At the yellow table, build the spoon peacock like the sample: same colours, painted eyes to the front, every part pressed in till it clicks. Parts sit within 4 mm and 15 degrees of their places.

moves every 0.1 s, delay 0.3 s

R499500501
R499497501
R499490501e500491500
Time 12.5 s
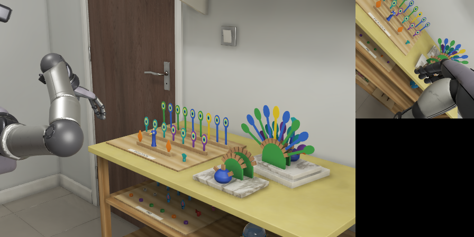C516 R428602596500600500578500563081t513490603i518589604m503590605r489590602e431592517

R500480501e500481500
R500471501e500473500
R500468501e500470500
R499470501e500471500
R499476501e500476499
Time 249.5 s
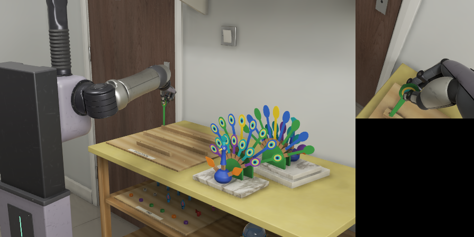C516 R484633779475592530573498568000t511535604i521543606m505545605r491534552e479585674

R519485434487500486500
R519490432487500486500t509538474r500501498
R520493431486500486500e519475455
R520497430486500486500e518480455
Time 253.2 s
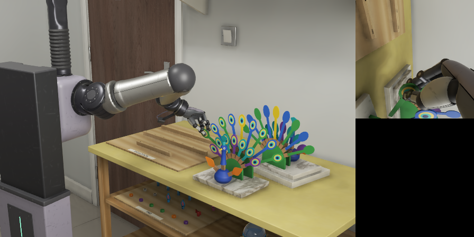C516 R524637667550577461568493573000t512535604i521543606m506545605r491536547e501572600

R502501498503507494500
R503502497
R504503495
R505504493t511539472i493480489e500508492
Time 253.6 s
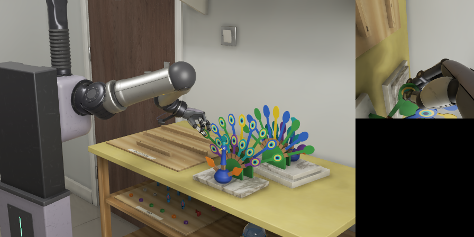C516 R525637667552576460573487567000t512535604i521543606m506545605r491536547e502571603

R506505492e500510488
R507505492e500510487
R507505492e500511486
R507504492e499508489
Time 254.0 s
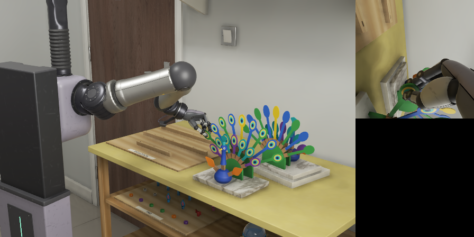C516 R526638665553575459574483565000t512535604i521543606m506545605r491536547e502572604

R505503494e499506492
R503502496e499503497
R500500500499501500500e501500501
R497498503e501496508
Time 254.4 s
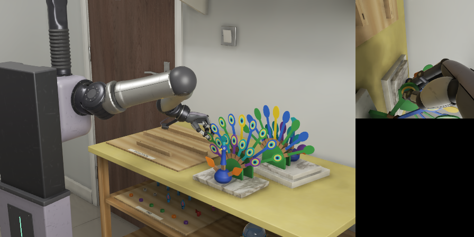C516 R528639663553575459574483565000t513535604i520543606m506545605r491536547e502575600

R496498504
hold
hold
hold
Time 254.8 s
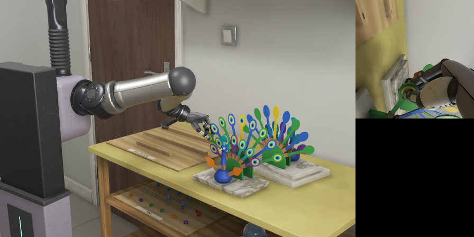C516 R528639663553574459574483565000t513535604i520543606m506545605r491536547e502575600

hold
R498498501t505522490i497489496m499490495
R499499500t501500500i500499500m500499500
R498498501t500498500i500501500m500501500
R497498502t500501500i499500500m499500500
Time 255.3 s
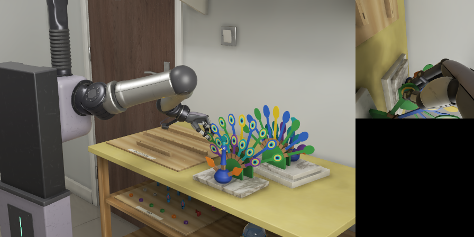C516 R528639663552574458575484564000t513535604i520543606m506545605r491536547e502574601

R493496506t500501499i499501499m499501499
R489493510t500500499i500503499m500502499
R485489515t500490499i500513498m500512499r500499503
R482487518500500501500t500482499i500517497m500517500r500498505
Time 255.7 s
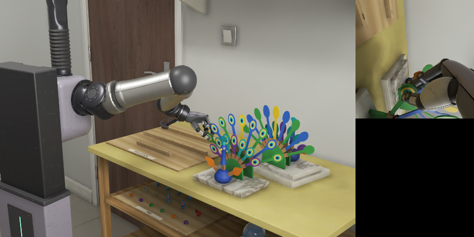C516 R528639664553574458574483565001t513532605i521544606m506546606r491536547e502574601

R482481521502499503500t500486500i499517498m499511500r500498506
R483476524504499505500t500493500i499508500r500499505
R483468528506499508500i500501501r500500504
R482461531508498511500m500500501
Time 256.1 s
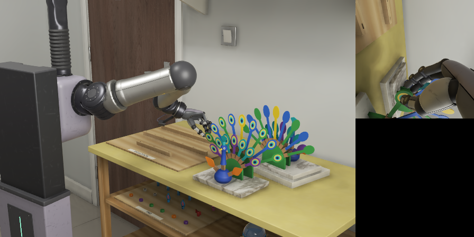C516 R524636667552574458575484565018t513525604i521554604m506556605r492535549e502570606

R483459532508498512500i500499501
R485460530508498512500r500500501
R487467525506499509500e496490504
R490474520505499506500
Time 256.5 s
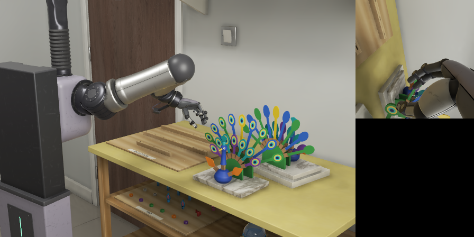C516 R519628676547580463575486565031t513517604i520561605m505561605r492534555e501565610

R493484513
hold
hold
hold
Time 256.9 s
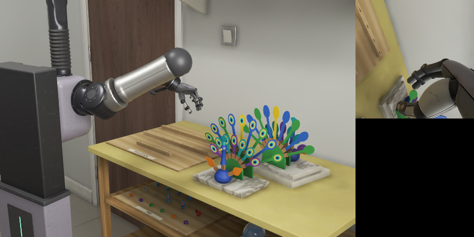C516 R515617684538587470575489565031t513517604i520561605m505561606r492534555e499561611

hold
hold
hold
hold
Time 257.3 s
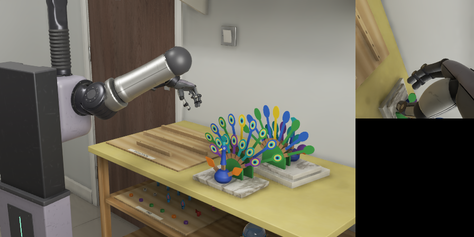C516 R514615686537588471575489565031t513517604i520561605m505561606r492534556e499561612

hold
hold
hold
hold
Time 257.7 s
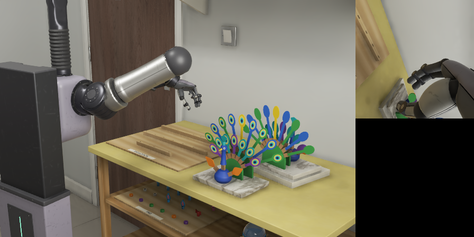C516 R514615686538588471575489565031t513517604i520561605m505561606r492534556e499561612

hold
hold
hold
hold
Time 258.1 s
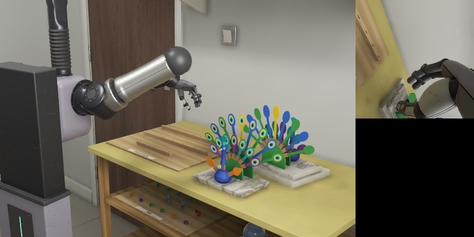C516 R514615686538588471575489565031t513517604i520561605m505561606r492534556e499561612

done
